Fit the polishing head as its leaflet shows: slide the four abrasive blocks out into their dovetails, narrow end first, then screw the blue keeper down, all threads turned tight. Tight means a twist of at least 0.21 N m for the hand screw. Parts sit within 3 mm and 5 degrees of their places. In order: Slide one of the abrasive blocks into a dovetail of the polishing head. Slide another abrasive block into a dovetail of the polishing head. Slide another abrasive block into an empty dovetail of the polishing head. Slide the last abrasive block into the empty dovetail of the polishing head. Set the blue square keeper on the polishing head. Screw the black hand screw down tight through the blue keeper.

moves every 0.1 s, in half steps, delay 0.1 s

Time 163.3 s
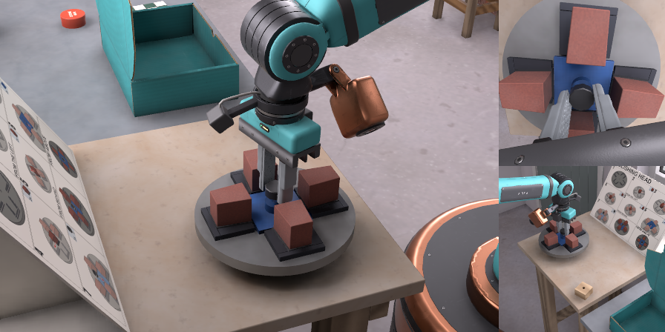C536 R512663459499600500439499579028

hold
hold
R502500501500500500513
hold
hold
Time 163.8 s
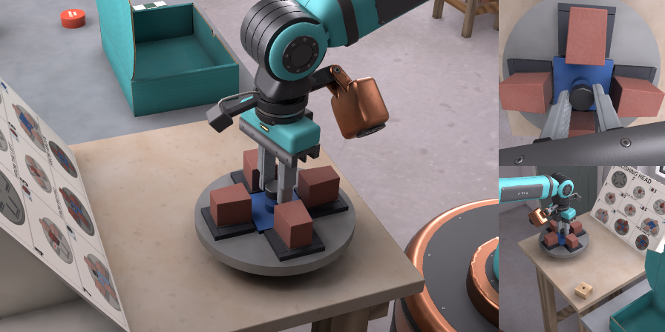C536 R512663459499600500440499580029

hold
R502498499500476500500
R502498499500434500500
R502496499500394500500
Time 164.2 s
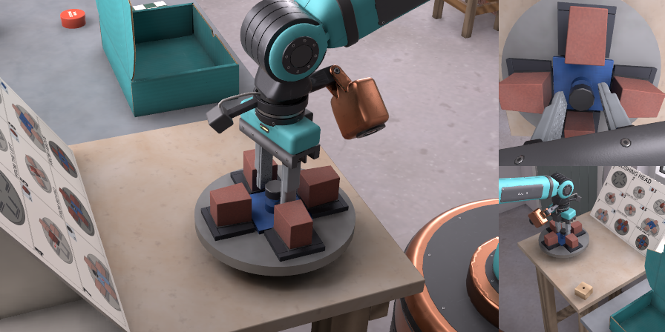C536 R513663459499600500435499576041

R502496501500370500500
R502496501500362500500
R502496501500360500500
R500496500500360500500
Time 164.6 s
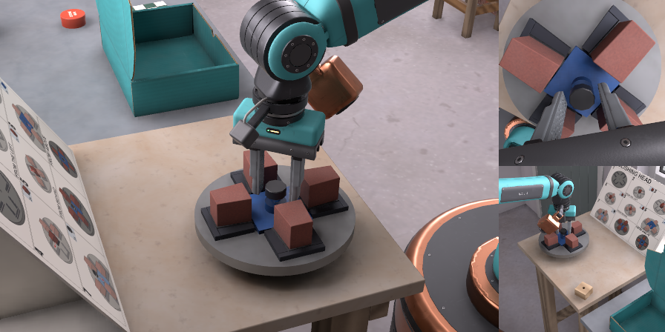C536 R513663459500600500403500523041

R500496500501360502500
R500496500501360502500
R502494501501360502500
R502494501501362502500
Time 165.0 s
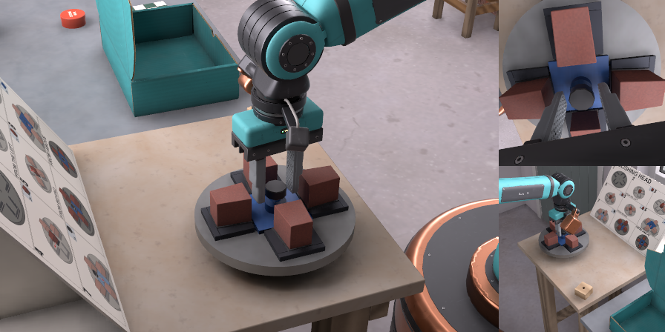C536 R512663459500600499416500446041

R502496501501362502500
R502498499501360502500
R502498499500360500500
R502498499500360500500
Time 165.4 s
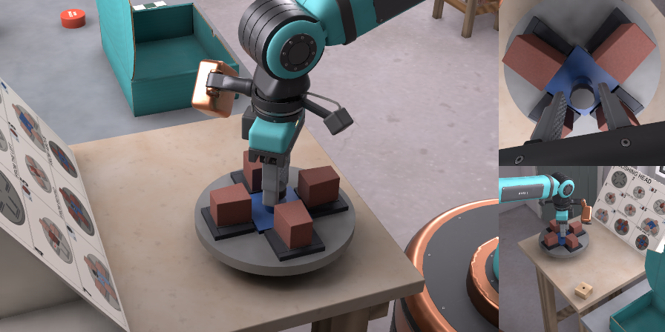C536 R512662459500600500481500402041

R502498501500360500500
R502496501498360501500
R502496501498360501500
R502498499498362501500
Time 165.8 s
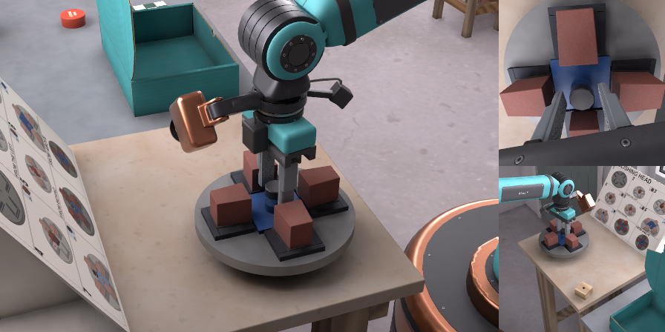C536 R513662459500600500558500419041

R502498499500362500500
R500498500500360500500
R501498502500360500500
R501498502500360500500
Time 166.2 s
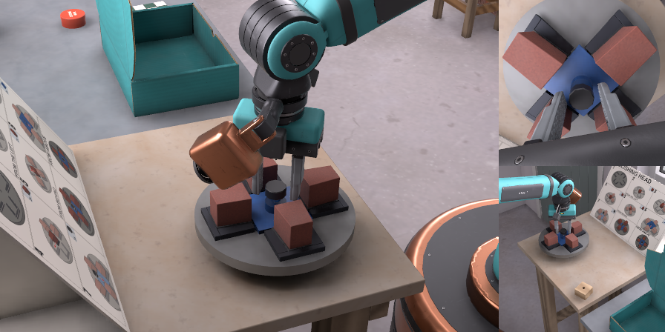C536 R513662459500600500599500485041

R502498501500360500500
R502498499500360500500
R502498499500360500500
R502498499500360500500
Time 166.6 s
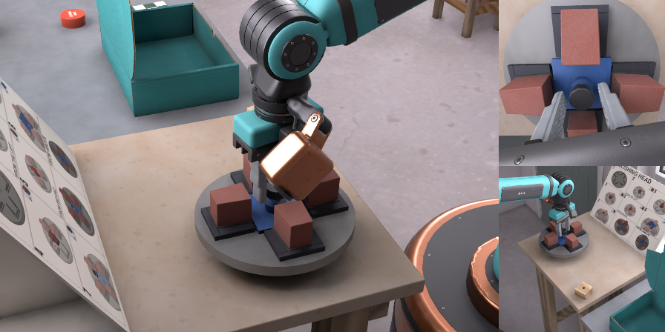C536 R512662459500600500579500562041

R502498501500360500500
R502498501500386500500
R502498501502428499500
hold
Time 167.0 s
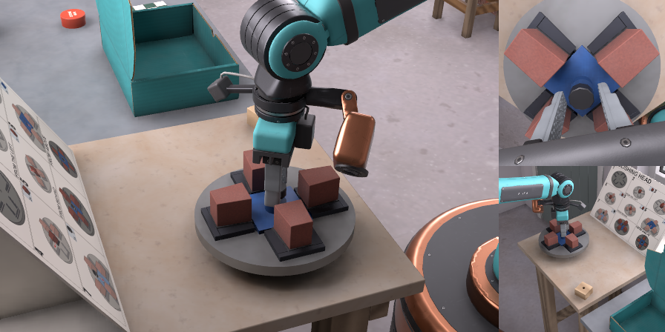C536 R513662459499600500513501599041

hold
R502496499500498500460
hold
hold
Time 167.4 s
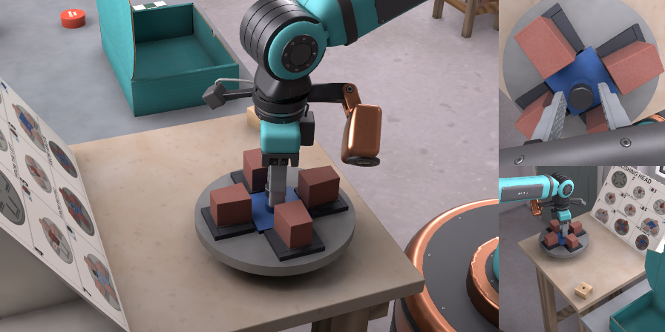C536 R513662459500600500498500600034

hold
R501498502500524500500
R501498502500568500500
R501498502500606500500
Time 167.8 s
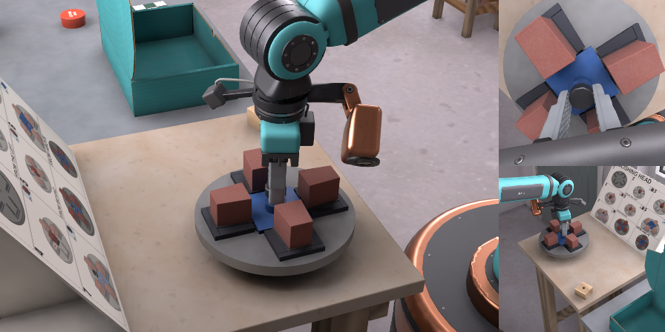C536 R513662459500600500501500600028

R501498502500630500500
R501498502498638501500
R501498502498640501500
R501498502500640500500
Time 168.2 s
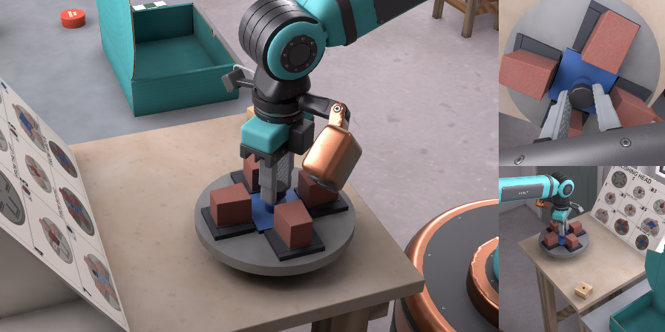C536 R513663459500600500562500578028

R502498501500642500500
R502498501500642500500
R502498501500642500500
R502498501500640500500
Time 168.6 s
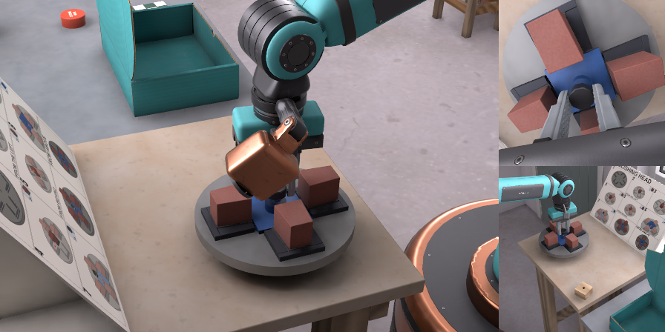C536 R512663459500600500600500499028

R503498503500640500500
R503498503500642500500
R503498503500642500500
R502498501502642499500
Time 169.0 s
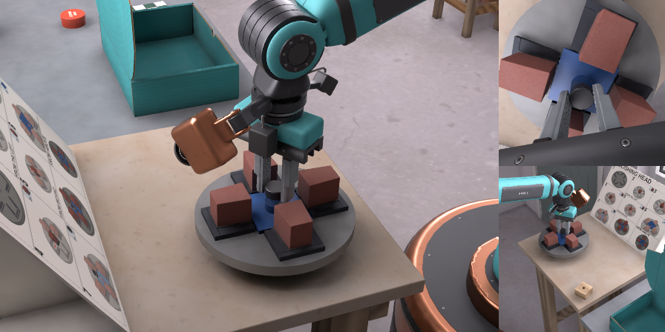C536 R512663459500600499575500434028

R502498501502640499500
R502498501501640498500
R502498501500640500500
R502498501500640500500
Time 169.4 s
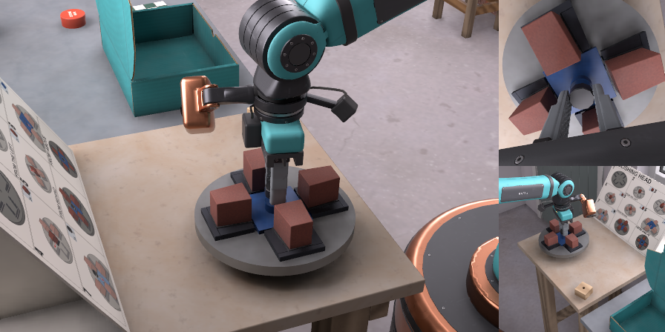C536 R512663459500600500504500400028

R502498501500640500500
R502498501499640498500
R502498501499640498500
R502498501499640498500
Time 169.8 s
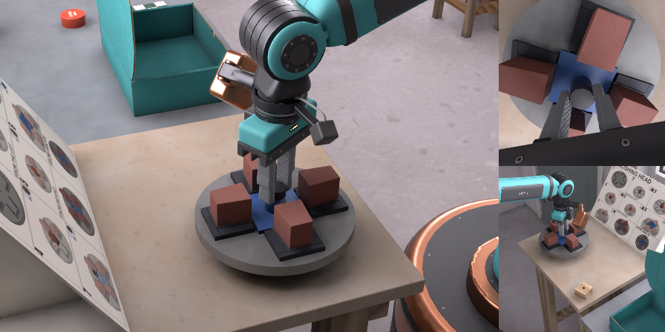C536 R512663459500600500424500435028

R502498501500640500500
R502498501500640500500
R502498501500640500500
R502498499500640500500
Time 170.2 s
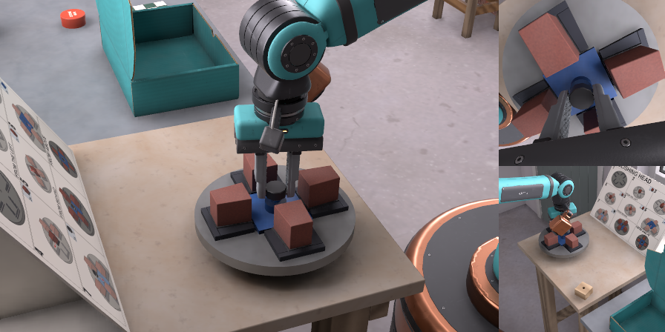C536 R512663459500600500401500511028

R502498499500640500500
R502498499500616500500
R502498501498574501500
hold
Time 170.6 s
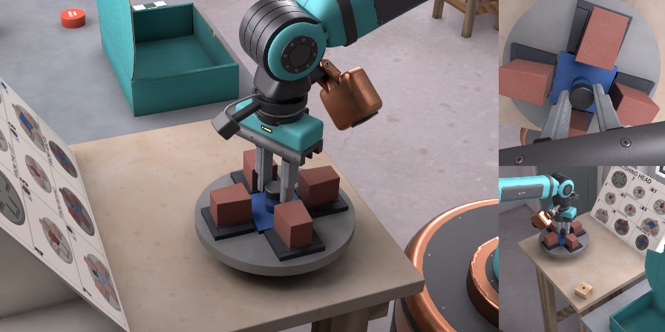C536 R513663459500600501429500571028

hold
hold
hold
R502498501500500500513
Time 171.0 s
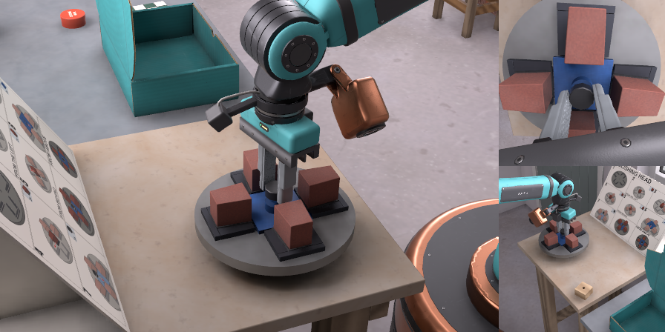C536 R513663459500600500441500581028

hold
hold
hold
R500498500500492500500
R500498500500456500500
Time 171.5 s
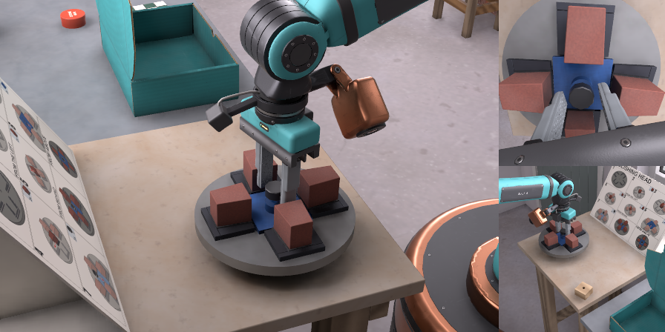C536 R513663459500600500441500581041

R502498499500412500500
R502496499500380500500
R502496499500366500500
R502498499500362500500
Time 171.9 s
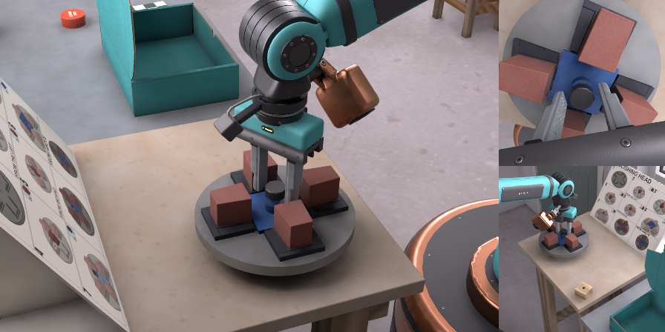C536 R513663459500600500410500543041

R502498501500360500500
R502498501501360502500
R502496501501360502500
R502498499501360502500
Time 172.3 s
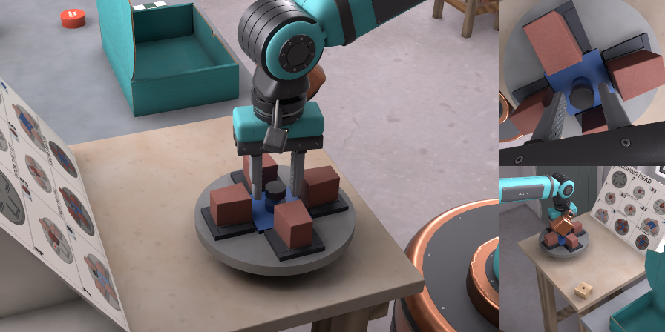C536 R513663459501600500403501475041

R502498499501360502500
R500498500501360502500
R502498501500360500500
R502496501500360500500
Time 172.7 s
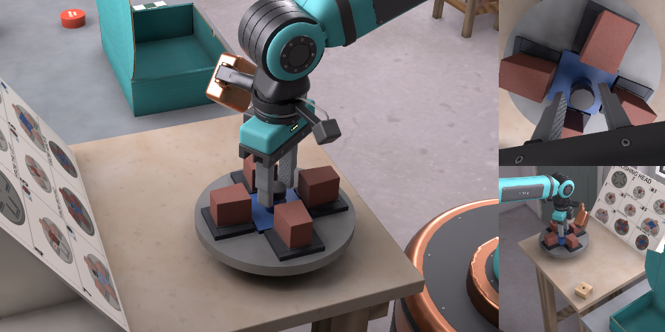C536 R512663459500600500452500412041

R502498501500360500500
R502498499498362501500
R502498499498362501500
R502498501498360501500
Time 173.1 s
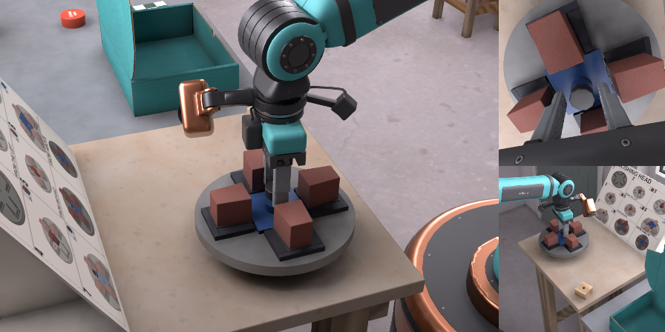C536 R513663459500600501530500405041

R501496502498360501500
R501496502500360500500
R500498500500360500500
R502498499500360500500
